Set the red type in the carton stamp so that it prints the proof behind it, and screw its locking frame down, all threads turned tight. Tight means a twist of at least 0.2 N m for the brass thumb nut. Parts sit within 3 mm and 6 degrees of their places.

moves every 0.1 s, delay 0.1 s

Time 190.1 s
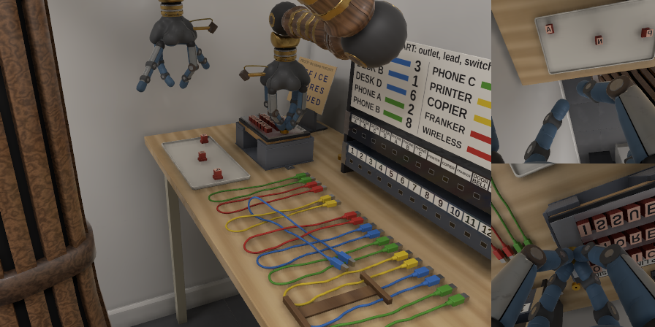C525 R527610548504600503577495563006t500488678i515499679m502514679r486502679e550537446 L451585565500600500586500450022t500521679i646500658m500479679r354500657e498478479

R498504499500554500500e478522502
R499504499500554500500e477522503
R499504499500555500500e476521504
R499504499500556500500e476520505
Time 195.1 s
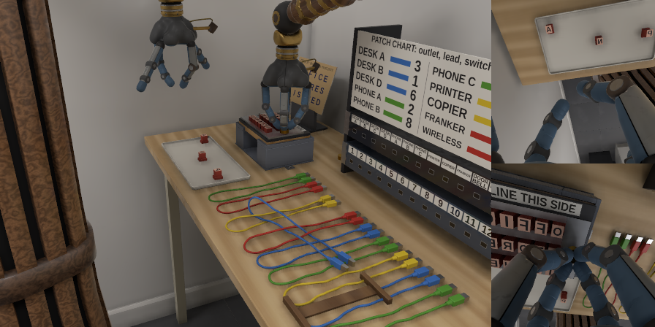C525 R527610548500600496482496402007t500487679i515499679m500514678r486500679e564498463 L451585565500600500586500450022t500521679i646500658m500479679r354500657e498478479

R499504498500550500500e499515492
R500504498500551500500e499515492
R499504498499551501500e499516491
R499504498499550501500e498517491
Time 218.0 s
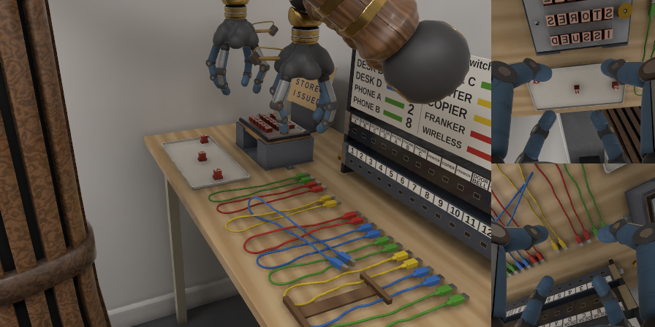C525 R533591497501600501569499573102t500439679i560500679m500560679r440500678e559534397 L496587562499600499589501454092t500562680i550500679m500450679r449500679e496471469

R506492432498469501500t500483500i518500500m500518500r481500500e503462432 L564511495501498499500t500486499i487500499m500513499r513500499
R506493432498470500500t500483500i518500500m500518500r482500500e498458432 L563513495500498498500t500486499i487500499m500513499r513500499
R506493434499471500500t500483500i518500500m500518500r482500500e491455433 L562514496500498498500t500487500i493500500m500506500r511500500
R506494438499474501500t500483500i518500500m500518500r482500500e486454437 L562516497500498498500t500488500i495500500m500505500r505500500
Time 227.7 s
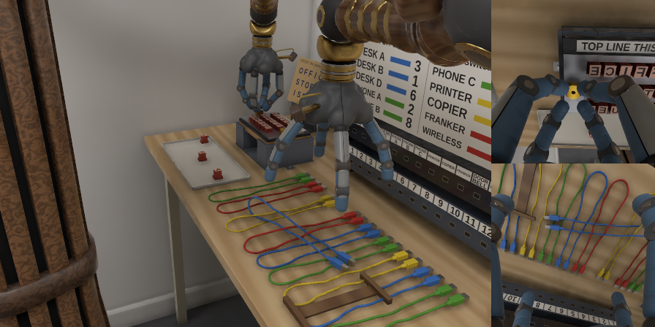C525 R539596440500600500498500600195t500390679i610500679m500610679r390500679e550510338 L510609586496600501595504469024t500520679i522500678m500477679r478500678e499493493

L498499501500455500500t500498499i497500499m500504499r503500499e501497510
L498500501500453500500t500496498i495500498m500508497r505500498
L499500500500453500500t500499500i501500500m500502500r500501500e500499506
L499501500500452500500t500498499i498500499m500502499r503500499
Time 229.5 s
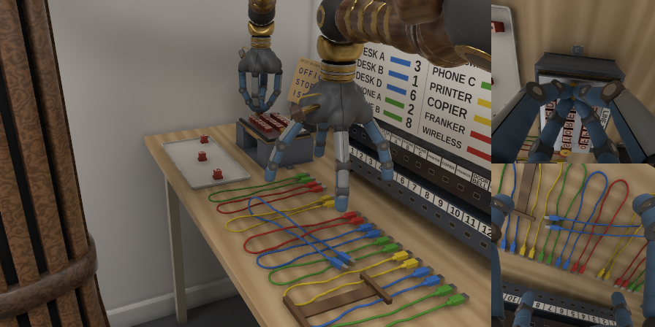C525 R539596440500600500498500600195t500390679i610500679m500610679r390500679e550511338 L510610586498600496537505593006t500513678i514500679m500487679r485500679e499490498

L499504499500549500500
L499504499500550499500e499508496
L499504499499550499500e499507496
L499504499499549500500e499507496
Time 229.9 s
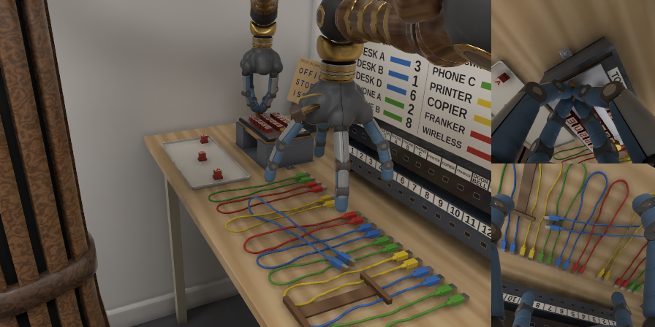C525 R539596440500600500498500600195t500390679i610500679m500610679r390500679e550510338 L510610586496600498585504552006t500513678i514500679m500487679r485500679e499492497

L499504499500549500500e499507494
L499504499500548500500e499506494
L499504499500548500500
L499504499499548500500e496521488
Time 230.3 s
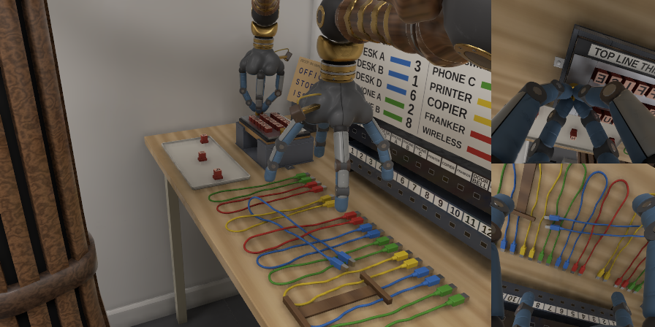C525 R539596440500600500498500600195t500390679i610500679m500610679r390500679e550510338 L510610586495600501599505484006t500512678i514500679m500487679r485500679e499493494

L498504499499547500500e495526488
L498504499499546499500e496518491
L498504499500546499500e497512493
L498504499500547500500e497511494
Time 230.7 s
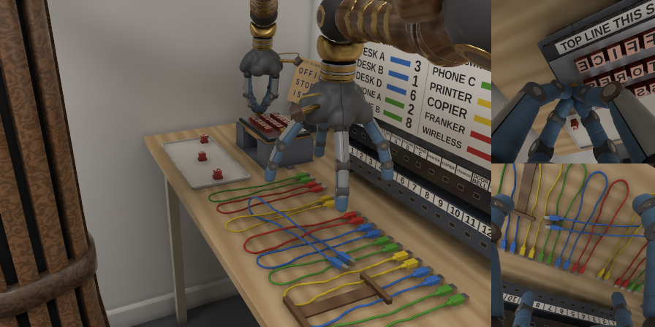C525 R539596440500600500498500600195t500390679i610500679m500610679r390500679e550510338 L510610586498600504558504419006t500512678i514499679m500486679r485500679e497501488

L498504499500547500500e497512496
L498504499499546500500e497512497
L498504499499546500500e497512498
L498504499500547500500e497513498
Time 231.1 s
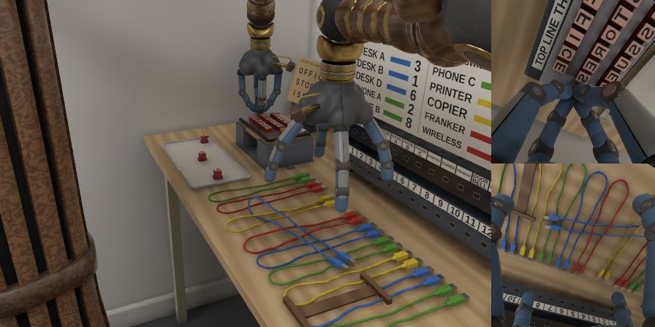C525 R539596440500600500498500600195t500390679i610500679m500610679r390500679e550510338 L510610586501600504494504400006t500512678i514499679m500486679r485500679e496505486

L498504499500547500500e496515498
L498504499500548500500e496515500
L498504499500548500500e496515501
L498504500500548500500e495517501
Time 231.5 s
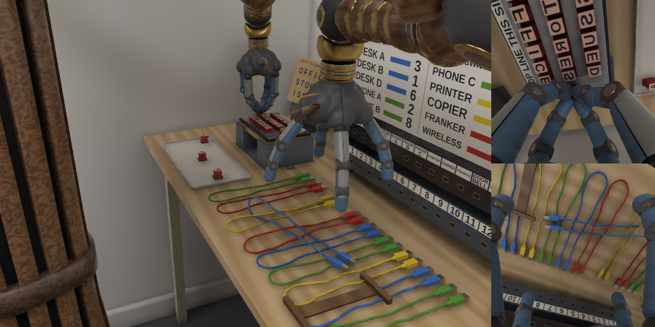C525 R539596440500600500498500600195t500390679i610500679m500610679r390500679e550510338 L510610586504600503430505428006t500512678i514499679m500486679r485500679e494510485

L498504500500548501500e495517502
L498504500500549500500e494519503
L498504500500550500500e494519503
L498504500500550500500e494518504
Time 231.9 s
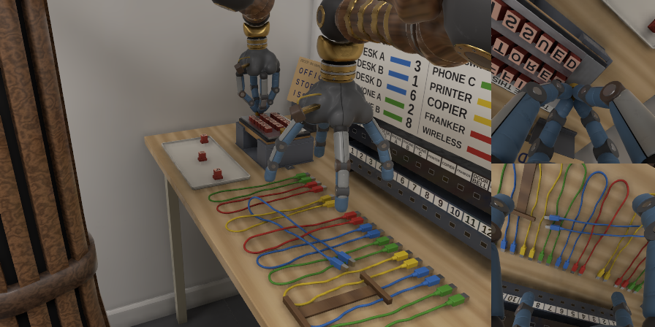C525 R539596440500600500498500600195t500390679i610500679m500610679r390500679e550510338 L510610586505600501402505483006t500512678i514500679m500487679r485500679e493515486

L499504500500550500500e493519504
L499504500500551500500e492521504
L499504500500552500500e491521504
L499504500500552500500e491521505
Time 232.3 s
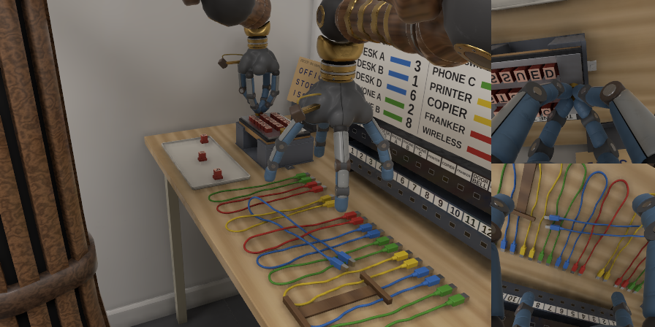C525 R539596440500600500498500600195t500390679i610500679m500610679r390500679e550510338 L510610586503600497422504563006t500513678i514500679m500487679r485500679e489524487

L499504500500552499500e490521504
L499504500500549499500e490521504
L499504500500531500500e493514502
hold
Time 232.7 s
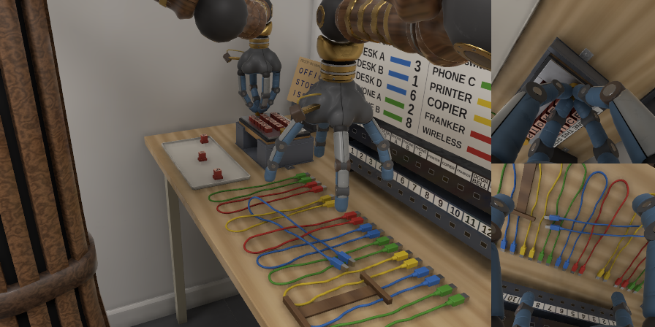C525 R539596440500600500498500600195t500390679i610500679m500610679r390500679e550510338 L510610586501600496475504597006t500512678i514500679m500487679r485500679e486531488

hold
hold
L498502500t500499499i495500497m500504497r506500497
L498500500499497499500t500502499i499500498m500500498r502500498
L498498500500479499500t500505501i503500500m500496500r497500500
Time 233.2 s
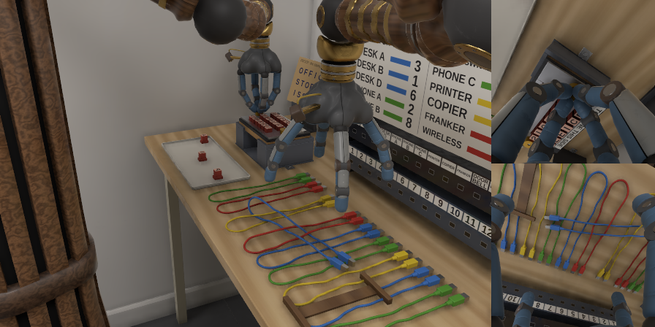C525 R539596440500600500498500600195t500390679i610500679m500610679r390500679e550510338 L510610586501600496476504597006t500513678i514500679m500487679r486500679e486531488

L498495499500460500500t500506501i504500500m500495501r496500500e509482497
L498495499500451500500i505500501m500495501r496501501e511477497
L499497499500450500500i503500500m500498500e509480498
L499499499500450501500i501500500m500499500r499500500
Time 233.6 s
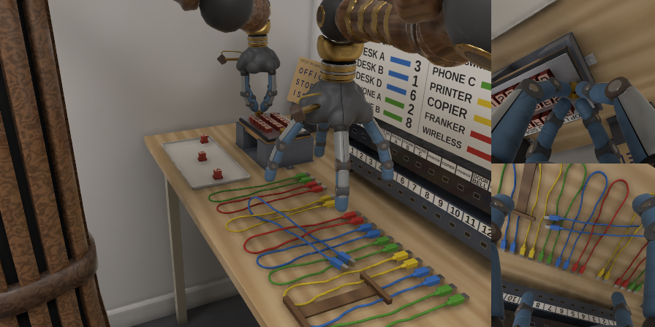C525 R539596440500600500498500600195t500390679i610500679m500610679r390500679e550510338 L510609586504600497420505559018t500519679i519500679m500481679r482500679e490523487

L498500500500451501500e506484498
L499499500500451500500
L499499500500452500500e506482498
L498500499500452500500
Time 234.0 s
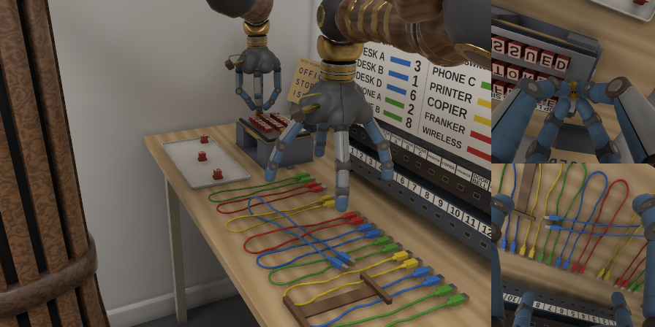C525 R539596440500600500498500600195t500390679i610500679m500610679r390500679e550510338 L510609586505600500400505498018t500519679i519500679m500481679r481500679e492518486

L499499499500453500500e505485499
L499499499500453500500
L499499500500453500500e504487500
L498500500500454500500
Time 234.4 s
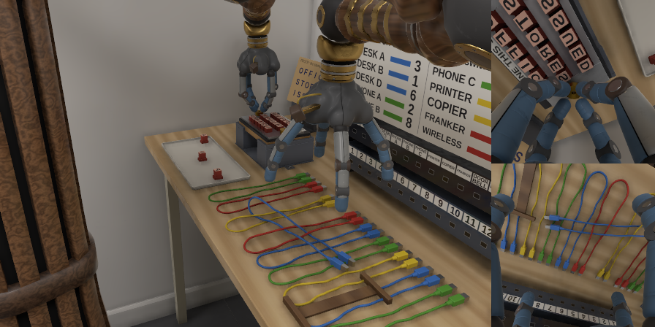C525 R539596440500600500498500600195t500390679i610500679m500610679r390500679e550510338 L510609586504600503426505432018t500519679i519500679m500481679r481500679e494511485

L499499500500454500500e504487503
L499499500500454500500
L500499500500455500500
L499500500500455501500e503490506
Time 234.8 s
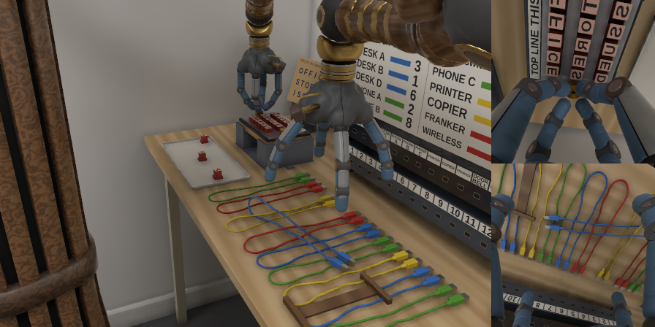C525 R539596440500600500498500600195t500390679i610500679m500610679r390500679e550510338 L510609586500600504496504400018t500519679i519500679m500481679r481500679e496505485

L499499500500455500500
L499499500500454500500
L498500500500454500500e502494507
L499499500500455500500
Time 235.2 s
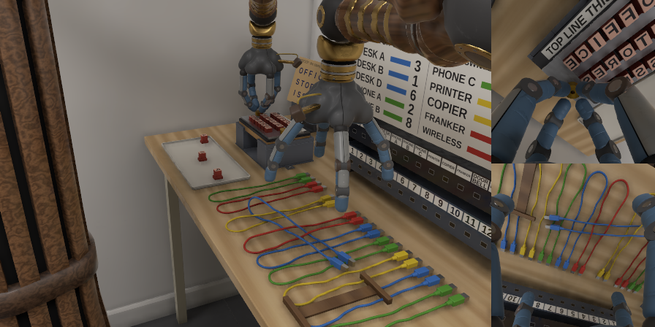C525 R539596440500600500498500600195t500390679i610500679m500610679r390500679e550510338 L510609586497600503561504421018t500519679i519500679m500481679r481500679e497501488

L499499500500455500500e502493508
L499499500500455500500
L499499501500454500500
L499499500500453500500e501496508
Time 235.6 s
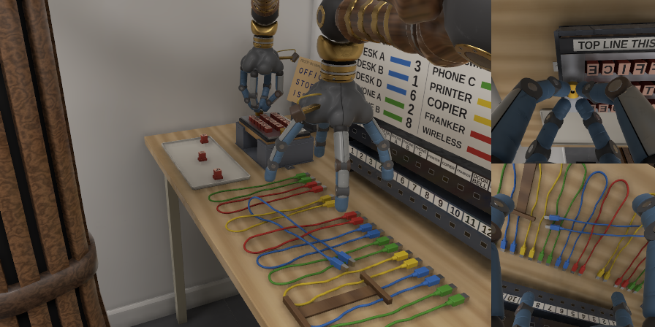C525 R539596440500600500498500600195t500390679i610500679m500610679r390500679e550510338 L510609586495600501595505469018t500519679i519500679m500481679r481500679e498499490

L498499500500453500500e502492510
L498500501500453500500
L498502501500453500500e500498507
L499503500500453500500
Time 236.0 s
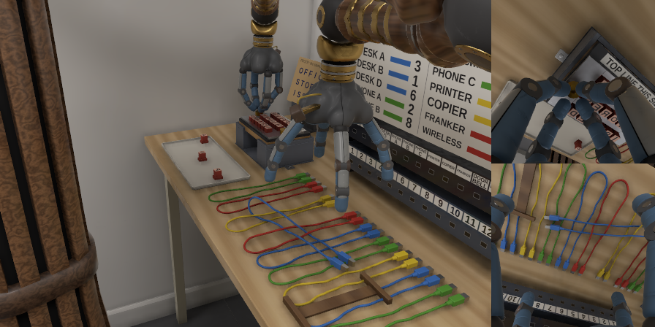C525 R539596440500600500498500600195t500390679i610500679m500610679r390500679e550511338 L510609586496600498592505539018t500519679i519500679m500481679r481500679e498496494

L499503500500452500500e501495509
L498503500500452500500t500499500i499500500m500501500r501500500
L498500500500467500500t500500501i495500500m500505500r505500500
L498500500i498500500
